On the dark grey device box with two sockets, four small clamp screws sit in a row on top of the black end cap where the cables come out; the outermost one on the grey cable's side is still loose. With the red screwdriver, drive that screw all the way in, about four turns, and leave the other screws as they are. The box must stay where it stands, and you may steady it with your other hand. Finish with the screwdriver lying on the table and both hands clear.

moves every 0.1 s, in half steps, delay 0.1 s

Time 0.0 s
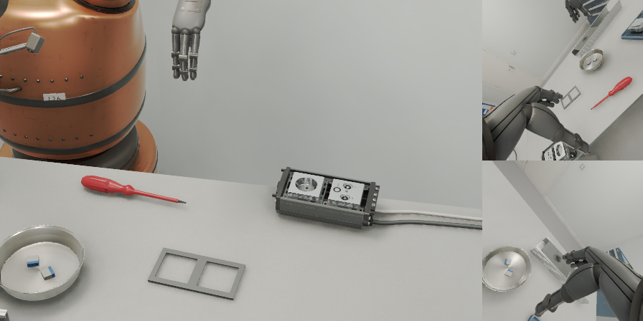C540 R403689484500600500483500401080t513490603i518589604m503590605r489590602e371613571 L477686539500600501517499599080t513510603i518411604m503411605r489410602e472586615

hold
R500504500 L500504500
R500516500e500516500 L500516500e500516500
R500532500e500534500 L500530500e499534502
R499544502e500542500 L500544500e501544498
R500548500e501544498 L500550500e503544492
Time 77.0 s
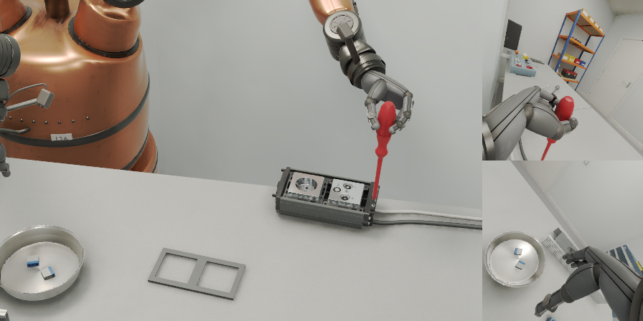C540 R403714484500600500483500401080t513490603i518589604m503590605r489590602e371639571 L557695500483529406401499517009t517476603i515449603m506460554r491464548e518660618

L494492501501412498500t498501501i499498501m500501503r500500502
L493494500502408501500t498502501i499497501m500501504r500501504
L491494499502410501500i499497501m500500502e478514389
L492498494502412501500m500501502e479546383
L493502493502418501500t499501500i499498500m500501502r500500502e471558377
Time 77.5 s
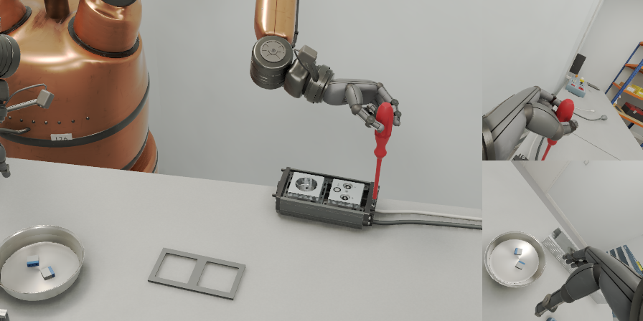C540 R403714484500600500483500401080t513490603i518589604m503590605r489590602e371639571 L558693501558529424421500439012t515478604i514446605m506461557r491465552e511656592

L491502492502428501500m500500502e462560384
L492502494500442500500i499498500m500500502r500501502
L495504497500456500500t498497501i499502501m500501503r500501503
L498504499500474500500i499502501
Lt499496501i500503501
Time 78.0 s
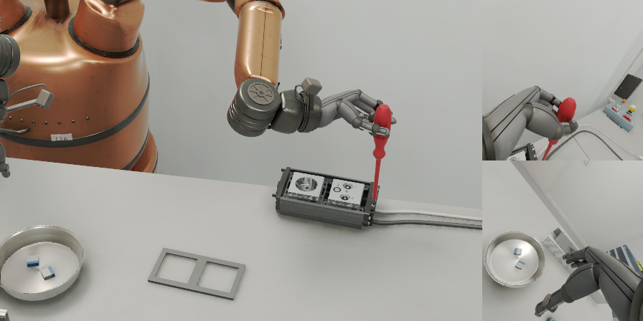C540 R403714484500600500483500401080t513490603i518589604m503590605r489590602e371639571 L557694501587529460458500409010t513477605i513445605m506463561r491466555e502668569

L503502499i500503500
Lt501485495i503515495r500500499
L501504498t503470487i506529486m500500497r500500497
L501504498t505460476i509538475
L500508500i508536476m500500497
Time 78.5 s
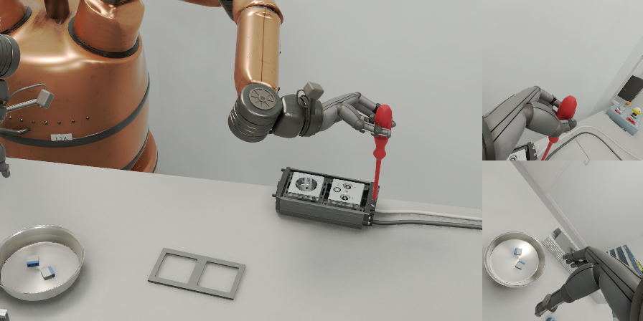C540 R403714484500600500483500401080t513490603i518589604m503590605r489590602e371639571 L558695501587529461459500409006t514474604i513449605m506463560r491466554e502669569

L500512500500504500500t504461476i508536476m500500498r500500498
L502514501500516500500t503464478i507532479m500499498r500500498
L504516501499530502500t502465479r500500498
L506516502499544502500r500500498
L506514502500554500500
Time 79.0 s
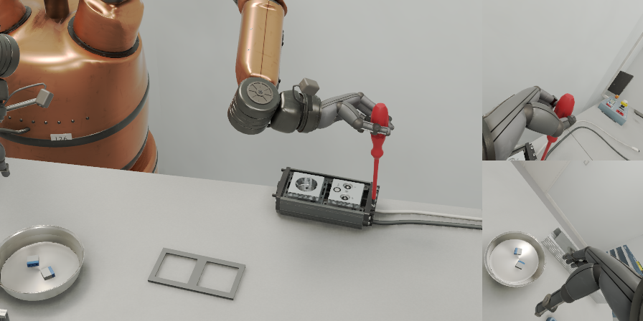C540 R403714484500600500483500401080t513490603i518589604m503590605r489590602e371639571 L558696501580529447445500416001t517470603i515454603m506460553r491466551e505666574

L506514502500564500500i506529481m500502500r500499498e536460594
L507514500500570500500e530462599
L506514502499574502500e523466599
L504514501501576503500r500499498e519478594
L504514498502578501500e521500588
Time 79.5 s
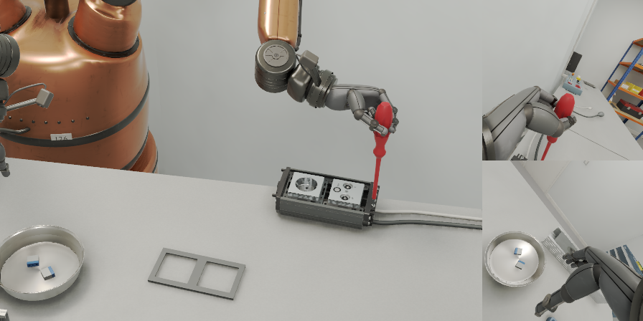C540 R403714484500600500483500401080t513490603i518589604m503590605r489590602e371639571 L558696500535529411407500464001t517471603i515455603m506460552r491465549e513655598

L504514498500578500500e527530583
L504514501499576502500e532564574
L506514502501572503500e537598560
L506514502501568503500
L506514502499562502500
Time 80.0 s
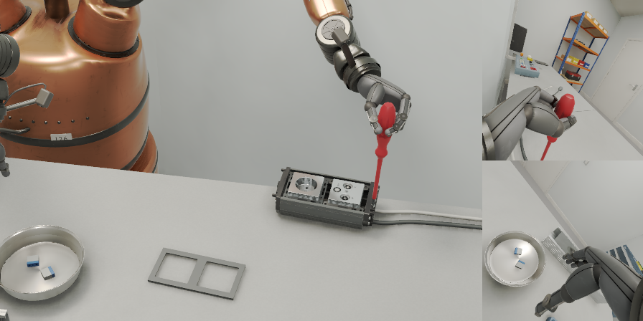C540 R403714484500600500483500401080t513490603i518589604m503590605r489590602e371639571 L557696499465530411407500537001t517471603i515455602m506461552r491465547e521670619

L506514502499552502500
L502516501502542501500
L500516500502526501500
hold
hold
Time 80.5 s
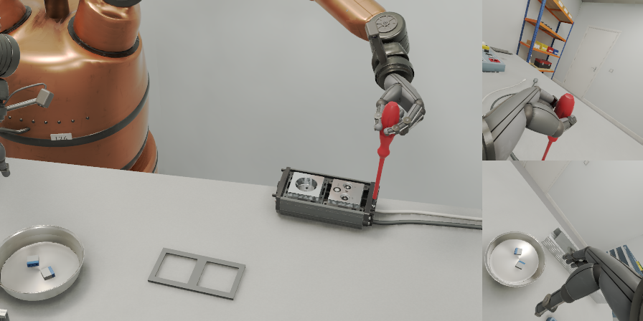C540 R403714484500600500483500401080t513490603i518589604m503590605r489590602e371639571 L557697500440530426422501563000t517471603i515455602m506461552r491465547e522682614

L497508501t499470484i504523486m500501501r500499500
L499502502t499488496i501510496m500500501
L502502501501498503500t500501500i500499500r500501500
L501500503499494502500t500502500i500498500r500501500
L498498503500482500500t500503500i500497500
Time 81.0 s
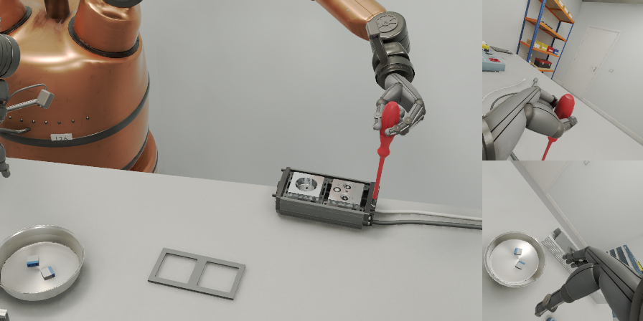C540 R403714484500600500483500401080t513490603i518589604m503590605r489590602e371639571 L557696501441529425421500562005t517474603i515452603m506460552r491465547e522682615

L497496501502468501500
L493492500502452501500t500502500i500498500m500501501r500500501
L490490501500438500500i500498500
L488492499500426500500i500499500
L493494500500418500500t499501500i500498500m500500502r500500501
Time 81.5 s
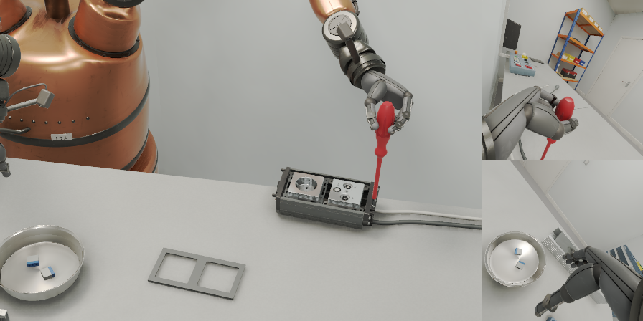C540 R403714484500600500483500401080t513490603i518589604m503590605r489590602e371639571 L556695500483529406402499517008t517477603i515449603m506461553r491465548e517657616

L496492502498412499500t498501501i499497501m500501504r500501503e450424409
L496490502500410500500t497502501i499496502m500501505r500501504e466476403
L494496498502410501500i499496502m500501504r500501504e477516394
L490498493502412501500i499497501m500501504r500500503
L488502492502418501500t498501500r500500503
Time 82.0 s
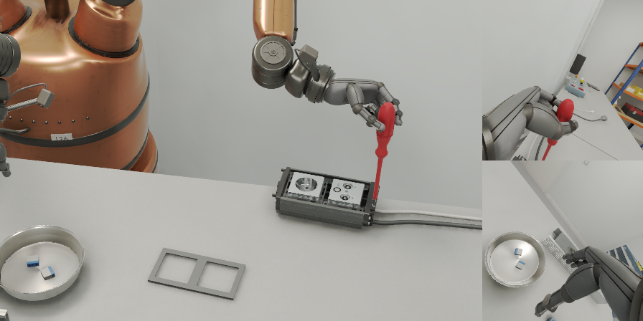C540 R403714484500600500483500401080t513490603i518589604m503590605r489590602e371639571 L558693501559528424421500439012t515479604i513444605m506463559r491466552e508652590

L489502491501428503500i500498500
L491504492501442503500i500499500m500500502
L493506496502456501500t499496500i500504500r500500502
L498504499500474500500
L501504498i500505500
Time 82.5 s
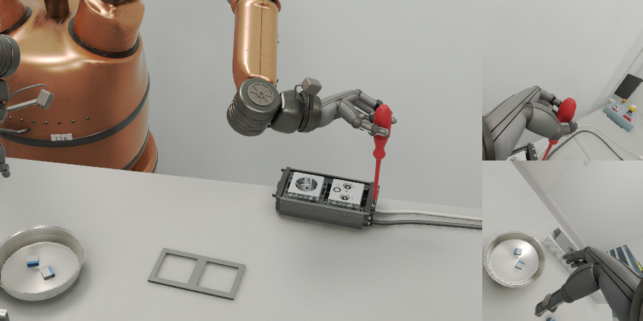C540 R403714483500600500483500401080t513490603i518589604m503590605r489590602e371639571 L557694501587529460459500409010t513477604i513445605m506463562r491466555e500665569

Lt500501500i500501500
L501504498t501486496i502515495m500500499r500500499
Lt503471487i505529485m500500497r500500497
L503504499t505460477i508537475
L502508501500502500500i507535477m500500497
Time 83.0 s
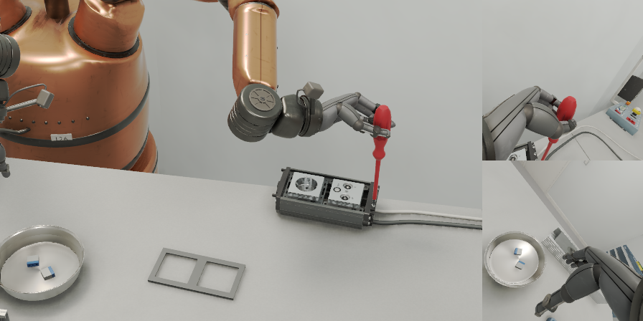C540 R403714484500600500483500401080t513490603i518589604m503590605r489590602e371639571 L558695500587529461459500409003t514473603i514452603m506463557r491466554e500666568

L502510501500504500500t504463479i507532479m500500498r500500498
L502514501500516500500i506529481m500500499r500500498e519496522
L503516499500530500500t503465480m500500499r500500498e531484544
L503514502502544501500t502465480i506528482m500501500r500500498
L506514502502554501500
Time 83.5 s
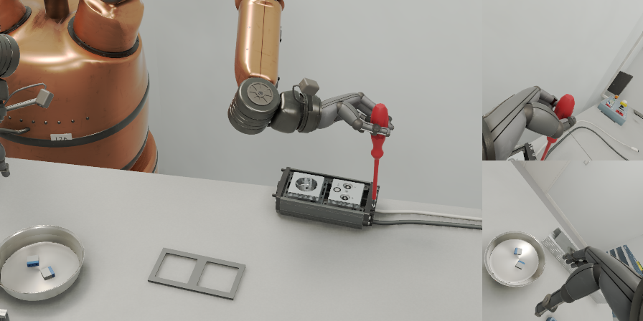C540 R403714484500600500483500401080t513490603i518589604m503590605r489590602e371639571 L558696501577529444441501419001t516472603i515455602m506460553r491466551e505661577

L506514502499562502500m500502500r500499498
L504514501499570502500
L504512501500574500500
L504512501500576500500t501465480m500502500r500499498e520478590
L504512501501578503500e526502587
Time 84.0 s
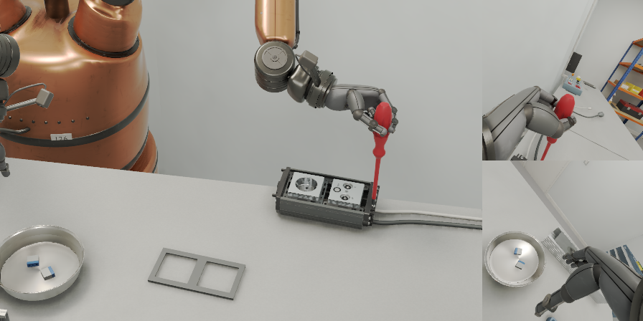C540 R403714484500600500483500401080t513490603i518589604m503590605r489590602e371639571 L558696500529528408404501470001t517472603i515456602m506460553r491465549e510649600

L503514499501578503500e535532585
L503514499502576501500e547576581
L504514501502574501500i505526483
L508514503501568503500
L509514504501560503500
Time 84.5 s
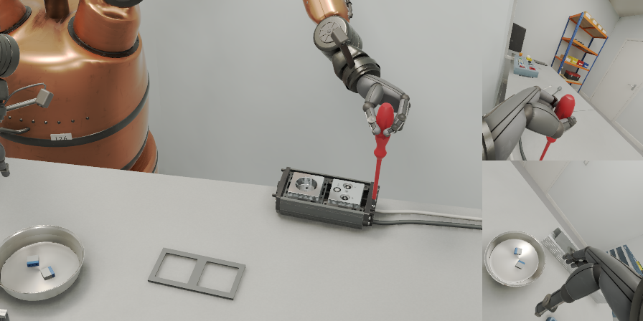C540 R403714484500600500483500401080t513490603i518589604m503590605r489590602e371639571 L557696499464529411407500538001t516472603i515456602m506460552r491464547e521670619

L508516503500550500500
L503516502499542502500
L499516502501526503500
Lt500465479
hold
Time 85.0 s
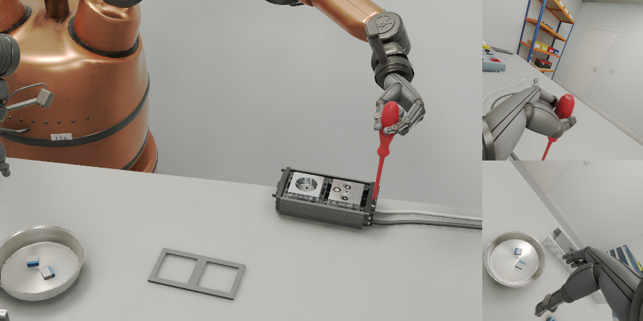C540 R403714484500600500483500401080t513490603i518589604m503590605r489590602e371639571 L557696501440530426422500563001t517472603i515456602m505460552r491464547e523686614

hold
L500508500t499471485i503521487m500501500
L500504500t499488496i501509496
L500502500t500501500i500499500m500500501
L501500503500496500500t500502500i500497500
L499498502500482500500t500503500i500497500
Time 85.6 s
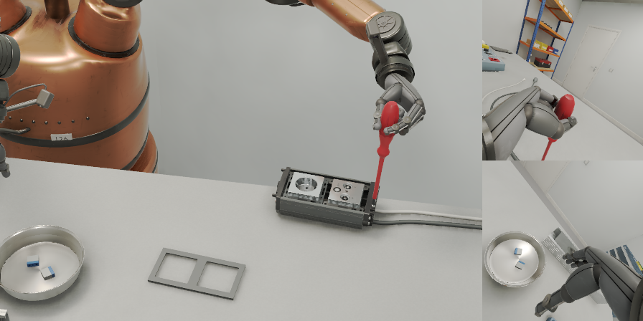C540 R403714484500600500483500401080t513490603i518589604m503590605r489590602e371639571 L557696501440529426422500563005t517475603i515454603m505460552r491464547e523686615

L497494501500466500500i500498500
L491492499500452500500i499498500m500501501r500500501
L487492498499442502500t499501500
L488494499499434502500
L496492502500428500500e431356416
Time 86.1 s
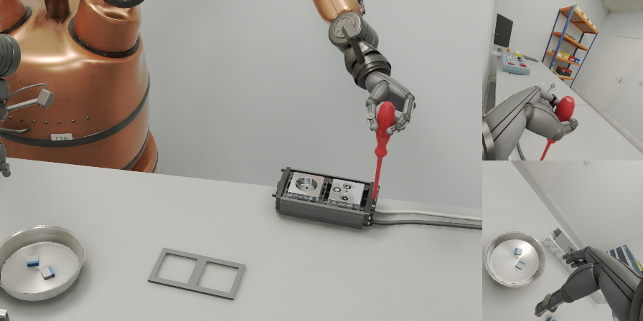C540 R403714484500600500483500401080t513490603i518589604m503590605r489590602e371639571 L556696500474529408404499527008t517477603i515451603m505461554r491464548e516655615

L499488504501424498500m500500501e435406409
L498490503501418498500i500498501m500500502r500501501e452454410
L494494498500414500500e468496407
L490500493502414501500m500501502
L488504492503416502500t499500501i500499501r500500501
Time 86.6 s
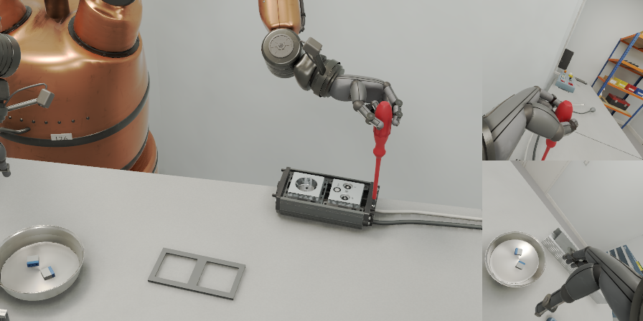C540 R403714484500600500483500401080t513490603i518589604m503590605r489590602e371639571 L558693501538528412408500461009t516477603i514449604m505461555r491465549e506643596

L488504489502422504500t499501501i500498501m500501502r500500502
L489504491501434503500
L491506492501448503500t499501500
L494506494500464500500t497497501i498501501m500501505r500501505
L498504496500484500500
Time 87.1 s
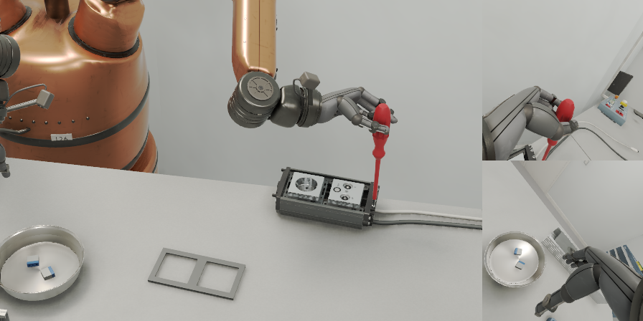C540 R403714484500600500483500401080t513490603i518589604m503590605r489590602e371639571 L558694501584530454452500412011t515478604i514447605m505462557r491465551e499659571

L500504500t498496501i499503501
L502504501t500496499i501505498
Lt502479493i504522491m500500499r500500499
L501504498t504465482i507534480m500500497r500500497
L501506498t505460476i508536475
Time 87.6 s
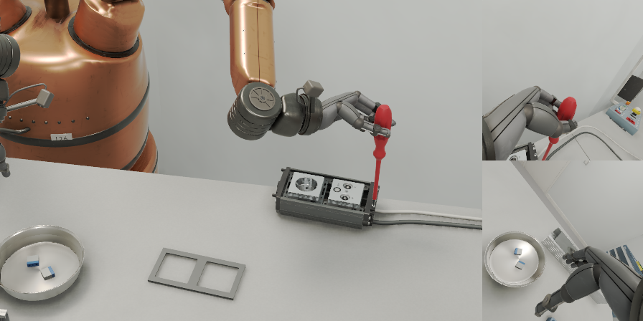C540 R403714484500600500483500401080t513490603i518589604m503590605r489590602e371639571 L558695501587529460459500409006t514476605i514449605m506463560r491466555e497662567

L501510498i507535476m500500498e504512501
L503514499500508500500t503462478i507535476m500500498r500500498
L503516502500522500500t502464479i507531479m500500499r500500498
L503516502500536500500t501465479m500500499r500500498
L504516501500548500500
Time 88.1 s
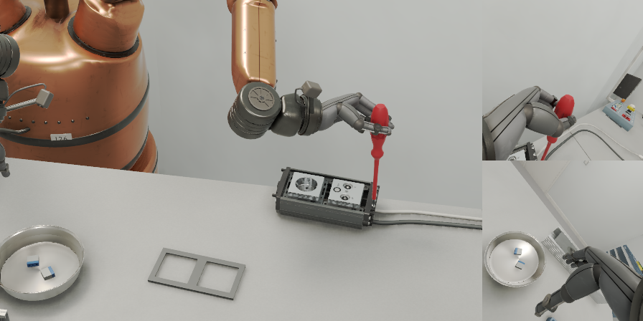C540 R403714484500600500483500401080t513490603i518589604m503590605r489590602e371639571 L558696501582529451449500414000t517471603i515455603m506461552r491466551e501658573

L506514499499558502500i506530480r500499498
L507514500499566502500
L506514502500572500500e520458585
L504514501500574500500r500499498e520470585
L504514501502576501500e522486579
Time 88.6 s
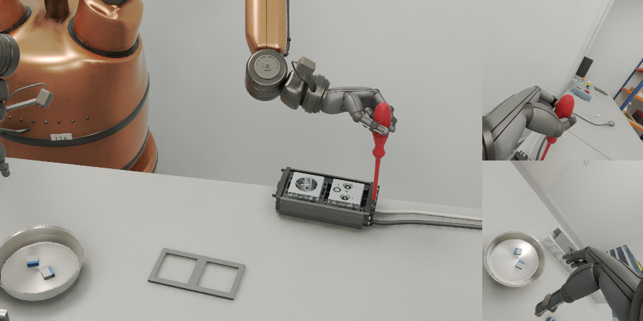C540 R403714484500600500483500401080t513490603i518589604m503590605r489590602e371639571 L558696500542528414410501456001t517471603i515455603m506461552r491465549e506645595

L504514498501578503500e531510580
L503514499501576503500e546544583
L503516499501570503500
L503516499501564503500
L508516503502558501500
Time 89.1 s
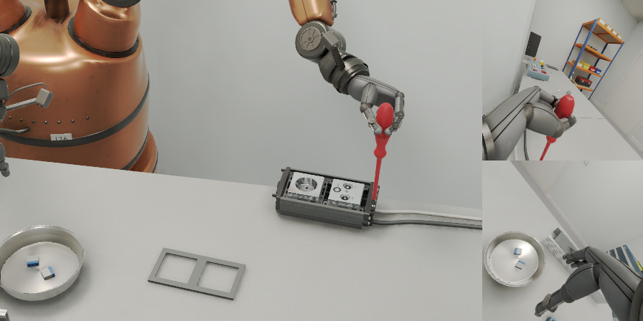C540 R403714484500600500483500401080t513490603i518589604m503590605r489590602e371639571 L556696499484529406401500516001t517471603i515455603m506461552r491464547e515653612

L514516507502552501500e538676530
Re500500500 L513516509502546501500e516644491
L503516502499542502500e504598462
L502516501499530502500
hold
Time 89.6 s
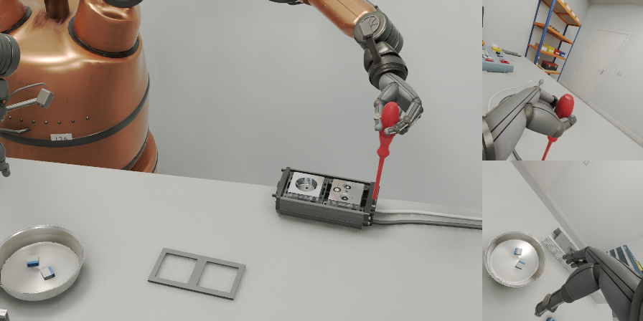C540 R403714484500600500483500401080t513490603i518589604m503590605r489590602e371639571 L557696500444530423419500559000t518471603i515455603m506461552r491464547e523688616

hold
L498516499t499465479r500499499
hold
Le501498498
Le501480503
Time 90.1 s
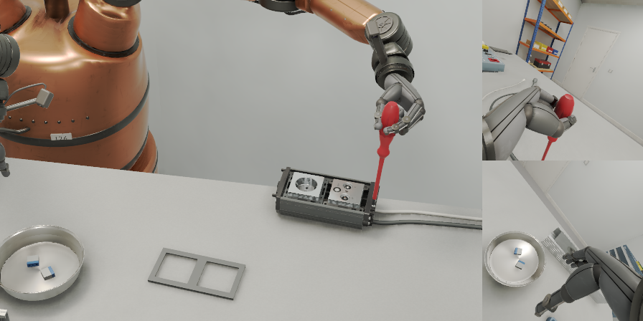C540 R403714484500600500483500401080t513490603i518589604m503590605r489590602e371639571 L557696500440529426423501563000t518471603i515455603m506461552r491463547e523690614

Re500502500 Le501470503
Re498502499 L498516499e500470500
Le498470499
Le498470496
Le498472492
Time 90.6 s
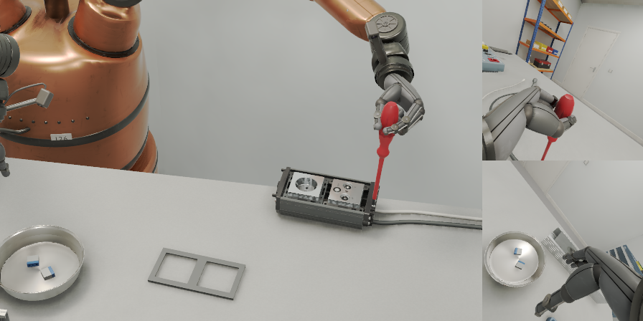C540 R403714484500600500483500401080t513490603i518589604m503590605r489590602e371639571 L557696501440529426422501563000t517471603i515455603m506461552r491463546e522682614

L499514497e496472492
Le497476491
Lt498464479e495474489
Le495478489
Le495480489
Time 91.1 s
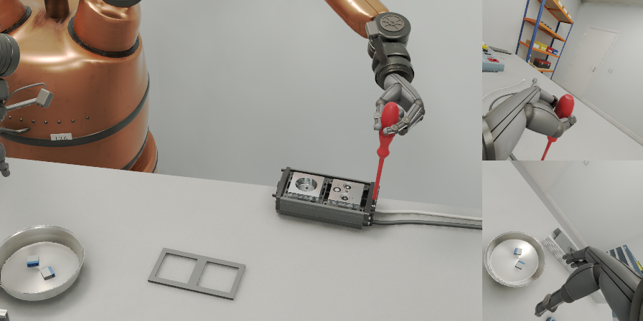C540 R403714484500600500483500401080t513490603i518589604m503590605r489590602e371639571 L557697500440529426423500563000t517471603i515455603m506461552r491463546e521672611

hold
hold
hold
L500506500t497478491i502518491m500501501
L502500501t500498499i500502499m500500501
L502498501500498500500t500502500i500499500
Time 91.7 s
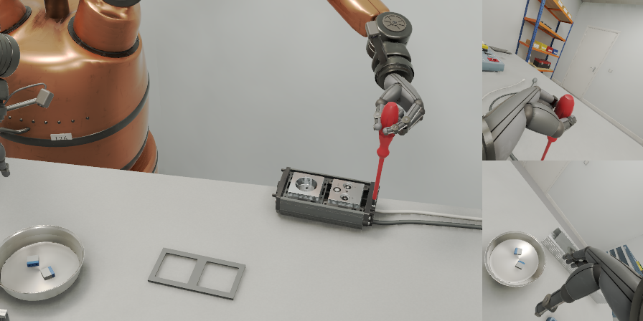C540 R403714484500600500483500401080t513490603i518589604m503590605r489590602e371639571 L557697500439529426423500563001t517471603i515455603m506460552r491463546e520670611

L501498503500494500500t500503500i499497500
L499496504500482500500t500503500i500497500
L498494503500468500500
L494494501500452500500t499502500i500497500m500501501r500500501
L493498503502440501500i500498500
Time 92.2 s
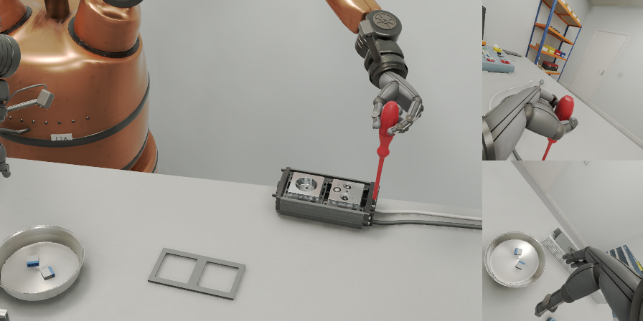C540 R403714484500600500483500401080t513490603i518589604m503590605r489590602e371639571 L557696501454529416412500548008t517476603i515450604m506461553r491463546e521668619

L492498504502432501500i500499500e507532526
L493496503502430501500r500501501e501502488
L494492498500424500500m500500501e490462443
L492494497500418500500i500499500e478438404
L492492497499414497500i499498501m500500502r500501501e473462379
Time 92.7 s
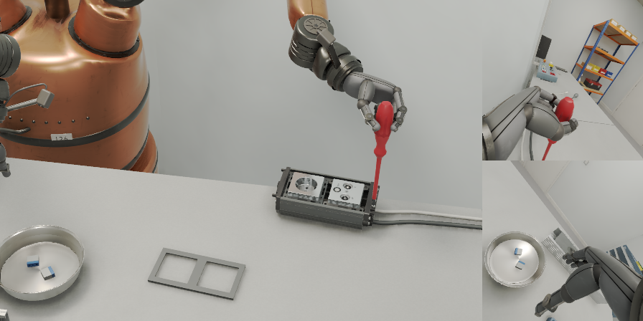C540 R403714484500600500483500401080t513490603i518589604m503590605r489590602e371639571 L557695501508530405400499491009t516477603i515449604m506461554r491464548e521668617

L495492497501410498500t499501501m500501503r500501502
L495498497502414501500i499498501r500501502
L493500496500422500500m500501502r500500502
L493502496500432500500t499500500i500499500m500500502r500500502
L496502495502448501500t498501500i499498500m500500502r500500502
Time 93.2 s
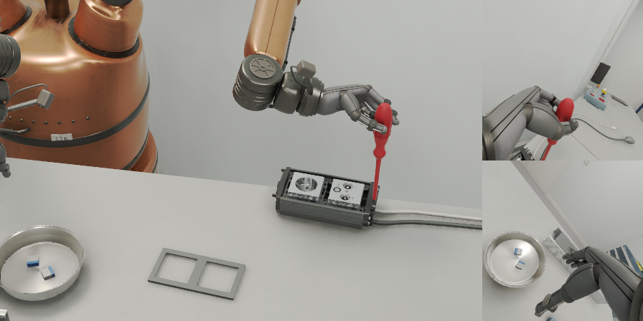C540 R403714484500600500483500401080t513490603i518589604m503590605r489590602e371639571 L558694501577529443440500420011t516478604i514446605m506463557r491465550e509670578

L497502498500466500500t497496501i499502501m500501505r500501505
L500502500500484500500t498497501
L502502501t499496500
L503502499t500494498i501506498
L501504498t502478492i504522491m500500499r500500498
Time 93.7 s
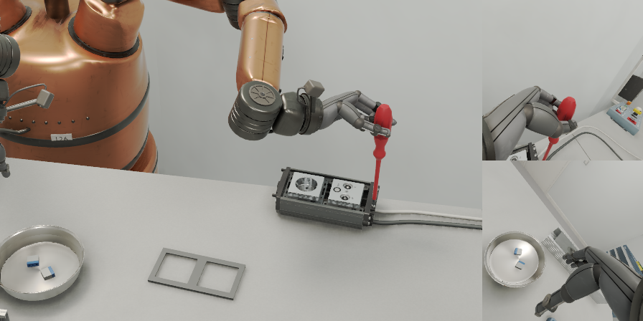C540 R403714484500600500483500401080t513490603i518589604m503590605r489590602e371639571 L558694501587530461459500409009t513476605i513446606m506464562r491466555e504674570

L501504498t504465482i507534480m500500497
L503506499t504461477i506537475
L502508501i502533477m500500498r500500498
L502512501500508500500i505531479m500500498r500500498
L502516501500524500500t503465479i505529480m500500499r500500498e529496539
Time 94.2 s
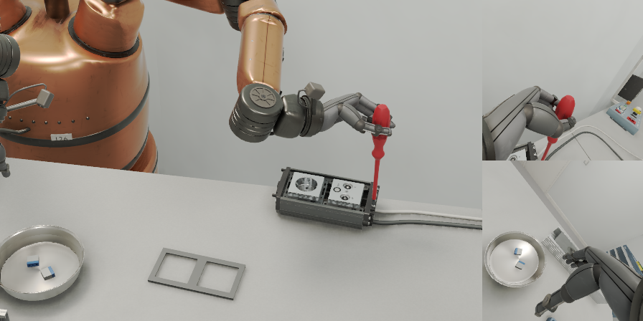C540 R403714484500600500483500401080t513490603i518589604m503590605r489590602e371639571 L558695501587529460458500409001t516472603i515454603m506461555r491466553e505674571

L503516502500538500500i505528481m500501500r500500498e542488564
L506516502500550500500e545480580
L507516500500558500500i505527482m500502500r500500498
L507516500500566500500
L506516502501572503500m500502500r500499498
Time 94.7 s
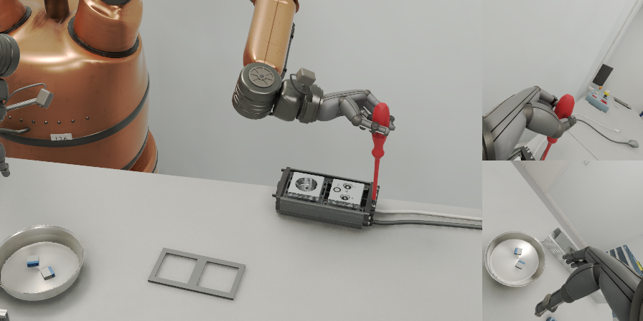C540 R403714484500600500483500401080t513490603i518589604m503590605r489590602e370639571 L558696501563528428425501434002t517472603i515455602m506460553r491466550e515666593

L506514502501576503500e525480608
L506514499499578502500e519496601
L506514499499578502500t500464479r500499498e515510589
L504514501502576501500e513524571
L504514501502574501500
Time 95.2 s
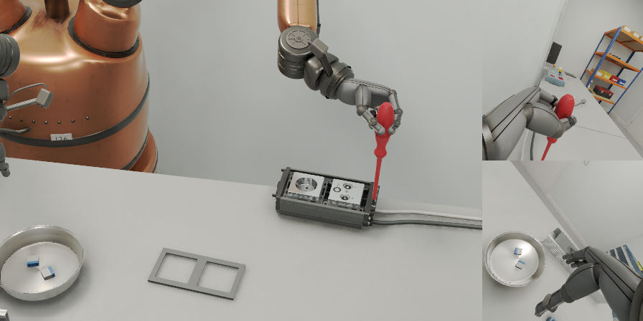C540 R403714484500600500483500401080t513490603i518589604m503590605r489590602e370639571 L558696500502529404400500498002t517472603i515455602m505460553r491465548e520664617

L504514501499570502500
L504514501500566500500
L504514501502558501500
L503514499502548501500
L502516501500534500500
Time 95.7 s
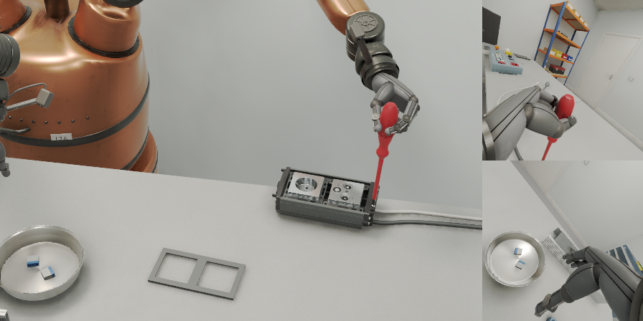C540 R403714484500600500483500401080t513490603i518589604m503590605r489590602e371639571 L557696500448529420416500554002t517472603i515455602m505460553r491464547e522676615

L501516503502516501500
hold
L498514499502502501500
hold
hold
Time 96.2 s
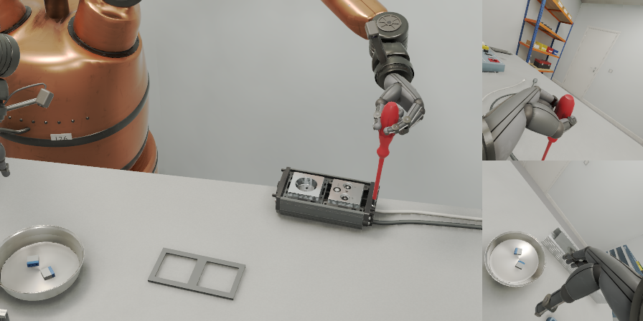C540 R403714484500600500483500401080t513490603i518589604m503590605r489590602e371639571 L557696500440529426422501563002t517472603i515455602m505460553r491464547e522678613

L500508500t499478491i502516492m500501500
L501502503t500498499i500502499m500500501
L501500503502498501500t500502500i500498500
L501500503502494501500t500503500i500497500
L501498503502482501500t500502500
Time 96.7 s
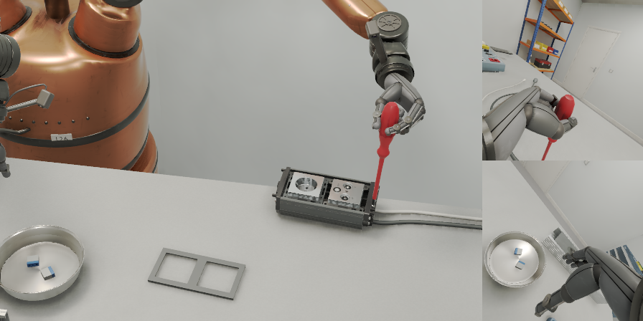C540 R403714484500600500483500401080t513490603i518589604m503590605r489590602e371639571 L557696501441529425421500562007t517475603i515452603m505460553r491464547e522676614

L498494503500468500500
L493492503500450500500t499502500i499498500m500501501r500500501
L492492502500436500500
L490494501500428500500t500501500i500499500
L493496500502424501500t499501501i500498501m500501502r500501502
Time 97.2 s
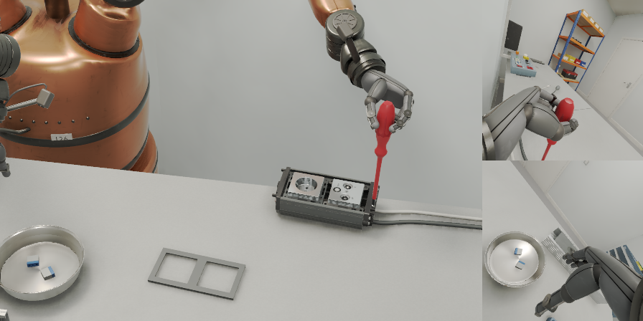C540 R403714484500600500483500401080t513490603i518589604m503590605r489590602e371639571 L557695501484529406401500517010t516478603i514449603m505461554r491464548e519664620

L491496499502418501500i500498501m500500502r500501502e471436421
L491492499500410500500i499497501m500501503r500501503
L492492497500408500500t498500500i499497501m500501503r500501503
L493498496502412501500i499497501m500501503
L493500496502418501500t498501500r500500502
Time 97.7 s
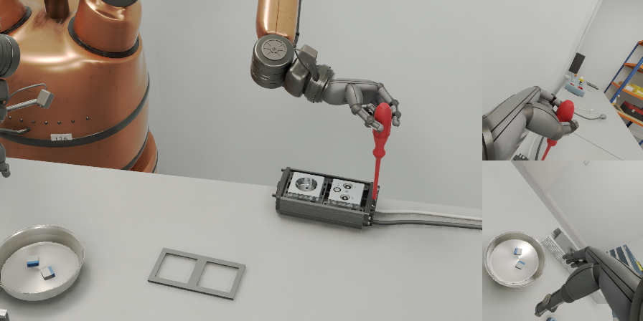C540 R403714484500600500483500401080t513490603i518589604m503590605r489590602e371639571 L558694501557529423420500440012t515478604i514445605m505463558r491466551e512658593

L493500493502426501500i499498500m500500502r500500502e462560381
L493502493500440500500r500500502
L495506497500454500500t499498501i499502501m500501504r500500503
L498502499500472500500t499496501i500503501m500501503
L500502500i500504500
